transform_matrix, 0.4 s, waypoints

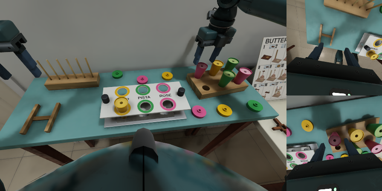R 540 -243 123, 0 1 -100, 23 -97 -1, 62. L 369 329 198, 0 1 -100, 12 -99 -1, 68. Base. Head 0 50. Camera 106 0 418, 64 0 -77, 0 -100 0
right matrix: 0.974 0.228 -0.004 0.540 0.228 -0.974 0.010 -0.243 -0.001 -0.010 -1.000 0.123; gripper: 0.062
left matrix: 0.993 0.117 0.002 0.369 0.117 -0.993 0.005 0.329 0.002 -0.005 -1.000 0.198; gripper: 0.068
base: 0.000 0.000 0.000
head: 0.002 0.873

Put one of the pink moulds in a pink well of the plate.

right matrix: 0.972 0.236 0.000 0.540 0.236 -0.972 -0.002 -0.244 -0.001 0.002 -1.000 0.090
left matrix: 0.993 0.117 0.001 0.369 0.117 -0.993 0.005 0.329 0.002 -0.005 -1.000 0.197
